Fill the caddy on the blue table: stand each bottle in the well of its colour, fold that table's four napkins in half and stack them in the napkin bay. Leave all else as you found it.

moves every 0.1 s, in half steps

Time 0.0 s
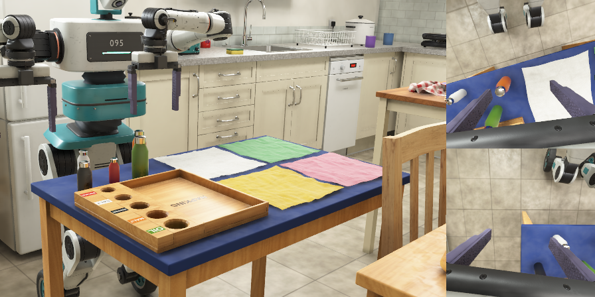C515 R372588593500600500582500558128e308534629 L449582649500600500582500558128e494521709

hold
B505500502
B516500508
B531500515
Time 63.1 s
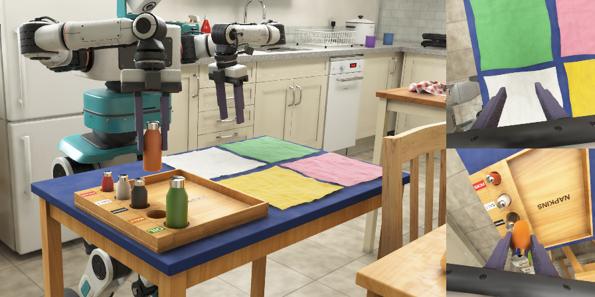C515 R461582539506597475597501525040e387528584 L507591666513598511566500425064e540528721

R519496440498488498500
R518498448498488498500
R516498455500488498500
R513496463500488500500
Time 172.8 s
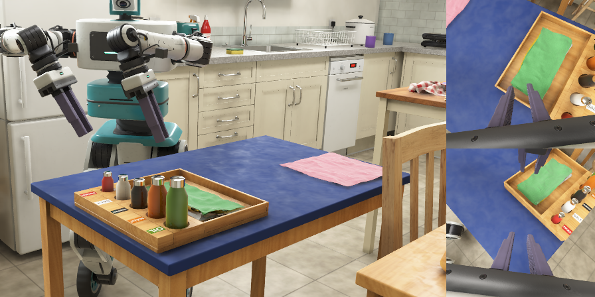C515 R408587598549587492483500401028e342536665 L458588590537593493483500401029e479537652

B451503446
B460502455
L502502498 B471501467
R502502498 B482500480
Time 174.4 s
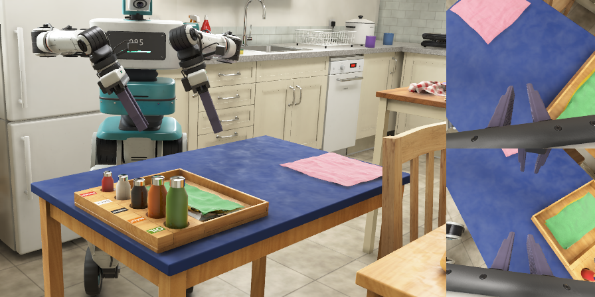C515 R450587618550587505508501400028e364536672 L501588622538593503508500400029e501537686

B500500578
L500500500 B500500580
B500500580
B500500579
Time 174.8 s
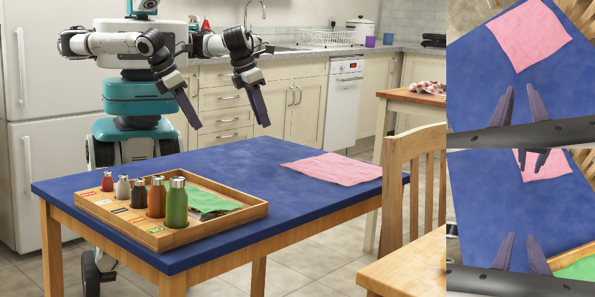C515 R486587630547587517532501405028e389536662 L534588646536593512532500405029e519537708

B500500577
B500500574
B500500569
B500500564
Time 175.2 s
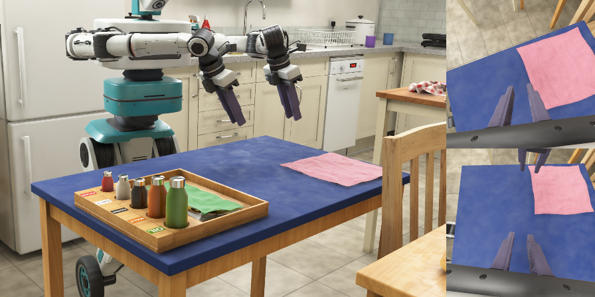C515 R512587646543587525550501413028e414536657 L556588671533593519550500414029e529537733

R500498498 B500500558
B500500551
B500500543
L498500498 B500500535
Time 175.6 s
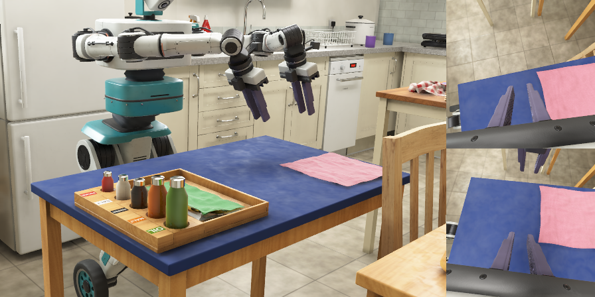C515 R532587663538587532564501423028e432536658 L571588696529593524565500424029e534537751

R498500498 B500500526
L500500498 B500500517
R498500496 L500500496
B506500501
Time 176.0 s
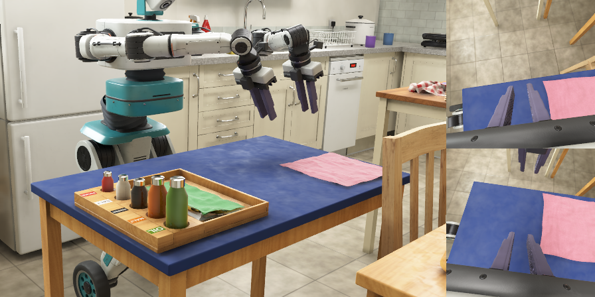C515 R536587668536587534567500426028e438536659 L573588702528593525568500426029e534537756

B517500499
B532500500
L502504500 B544500500
B553500500
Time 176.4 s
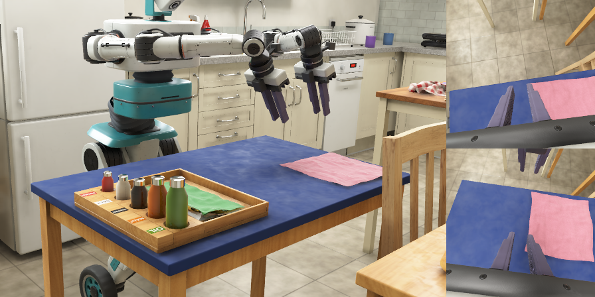C515 R544587659537587534567500426028e446536650 L582587693528593525568500426029e543537747

B558500500
B559500500
B556500500
B550500500
